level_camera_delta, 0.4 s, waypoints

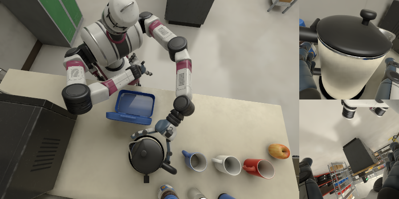R -33 811 557, 16 70 69, -76 -36 54, 126, tips 0 -90 135, 23 89 137, 0 89 137, -23 89 137. L 17 599 -6, -60 31 -74, -79 -9 60, 126, tips 0 89 137, 23 -85 140, 0 -85 140, -23 -85 140. Camera 1633, 3 94 35, 100 -3 0

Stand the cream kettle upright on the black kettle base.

R500500500t500499500i500500500m500500501r500500500 L521482521508499498500t500497502i500500500m500499500r500499500
